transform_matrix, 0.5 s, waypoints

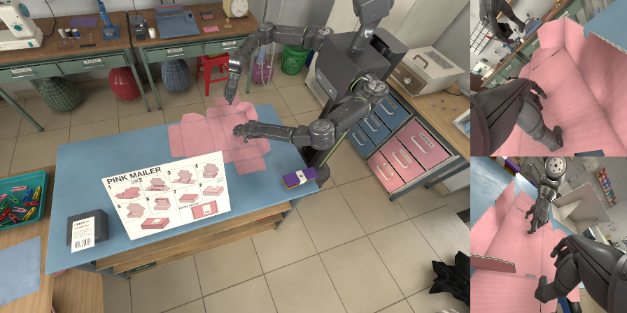R 570 -139 922, 10 0 -99, 47 88 5, 25, tips 13 13 90, 13 65 91, 5 36 62, -8 34 56, -18 33 50. L 565 40 827, 0 0 -100, -25 97 0, 38, tips 12 -5 96, 12 -74 97, 6 -37 62, -9 -34 56, -18 -33 50. Base. Camera 870 713 1777, -21 -50 -84, -95 30 6
right matrix: -0.878 0.467 0.102 0.570 0.469 0.883 -0.003 -0.139 -0.091 0.046 -0.995 0.922; gripper: 0.025; thumb: 0.013 0.013 0.090; index: 0.013 0.065 0.091; middle: 0.005 0.036 0.062; ring: -0.008 0.034 0.056; little: -0.018 0.033 0.050
left matrix: -0.968 -0.250 0.004 0.565 -0.250 0.968 -0.003 0.040 -0.003 -0.004 -1.000 0.827; gripper: 0.038; thumb: 0.012 -0.005 0.096; index: 0.012 -0.074 0.097; middle: 0.006 -0.037 0.062; ring: -0.009 -0.034 0.056; little: -0.018 -0.033 0.050
base: 0.000 0.000 0.000

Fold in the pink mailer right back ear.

right matrix: -0.789 0.440 0.429 0.670 0.542 0.827 0.149 -0.197 -0.289 0.350 -0.891 0.917; gripper: 0.026; thumb: 0.014 0.013 0.090; index: 0.013 0.066 0.091
left matrix: -0.968 -0.250 -0.004 0.565 -0.250 0.968 0.004 0.041 0.003 0.005 -1.000 0.812; thumb: 0.013 -0.007 0.098; index: 0.011 -0.079 0.098
